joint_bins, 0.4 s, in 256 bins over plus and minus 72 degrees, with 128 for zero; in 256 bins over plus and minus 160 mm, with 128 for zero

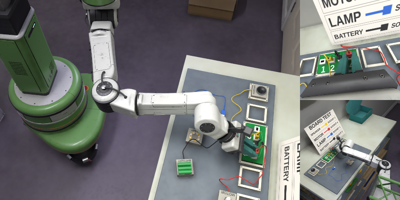R joints 82 85 -83 86 73 -47 -164, 921 -463 69, 77 -10 -63, -13 -99 -1, 15. Torso joints 211. Camera 652 -948 1075, -8 54 -84, 99 13 -2

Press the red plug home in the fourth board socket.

128 128 128 128 128 127 128 0 128
